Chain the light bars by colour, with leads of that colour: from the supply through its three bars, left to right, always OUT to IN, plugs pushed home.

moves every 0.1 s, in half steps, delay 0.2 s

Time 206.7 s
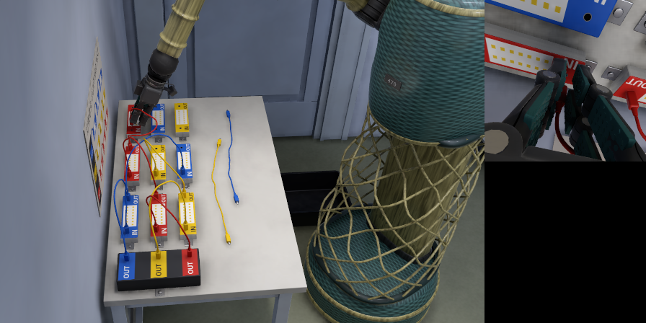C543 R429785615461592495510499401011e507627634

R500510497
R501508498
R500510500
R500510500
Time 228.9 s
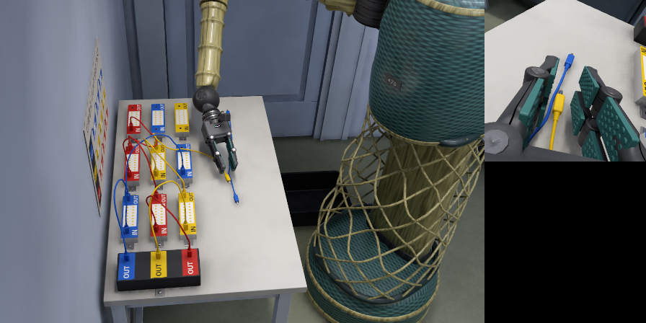C543 R502789568532541414406500465026e497697716

R500504500
R500510497
R500512497501502498500
R500512497
R498510499
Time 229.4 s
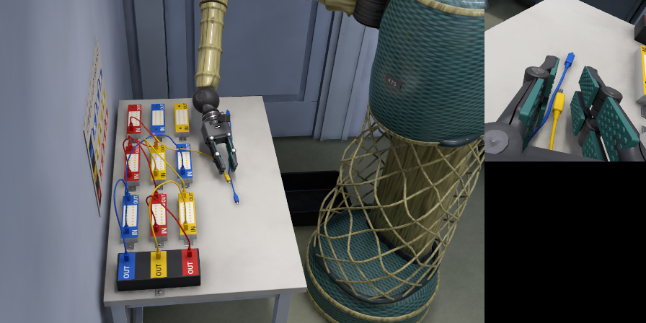C543 R502791568532541414406500465026e497698715

R500510500
R501510498
R501510498
R501508498
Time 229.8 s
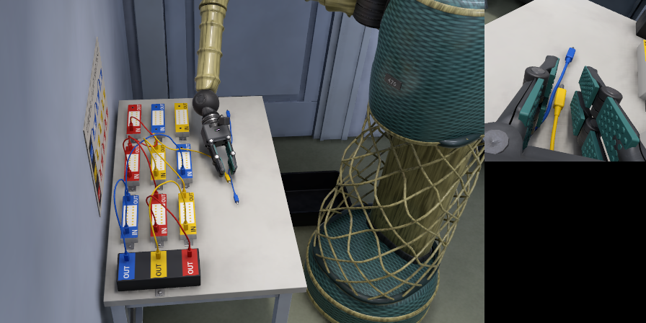C543 R502793568532541414406500466026e497700714

hold
hold
hold
R500500500500500500474
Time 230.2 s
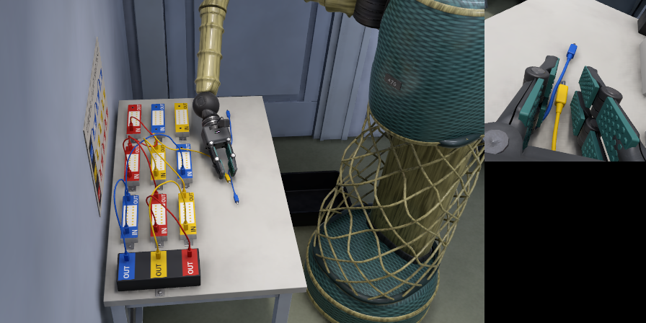C543 R502795568532541414406500466026e497701714

hold
hold
hold
hold
hold
